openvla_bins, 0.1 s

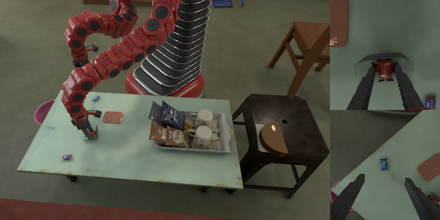R -393 -156 1029, -1 62 78, 65 60 -47, 80. L -369 114 973, 0 61 79, 16 78 -60, 39. Camera 870, 0 -61 -79

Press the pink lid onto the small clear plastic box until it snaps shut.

128 128 128 128 128 128 255 128 128 127 128 128 128 143
